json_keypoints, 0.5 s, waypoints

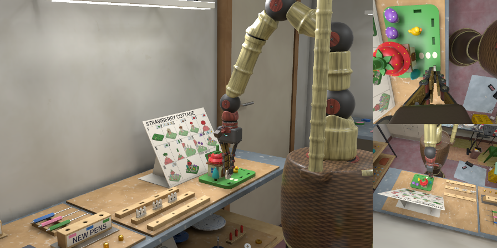R 411 142 87, 0 0 -100, -98 -21 0, 5. Base. Camera -771 1320 645, 76 -61 -21, -63 -78 -1
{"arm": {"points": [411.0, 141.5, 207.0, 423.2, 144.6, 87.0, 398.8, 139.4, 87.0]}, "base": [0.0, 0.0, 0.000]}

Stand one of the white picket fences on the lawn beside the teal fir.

{"arm": {"points": [410.6, 138.9, 191.5, 420.9, 140.6, 71.5, 401.3, 136.4, 71.4]}}
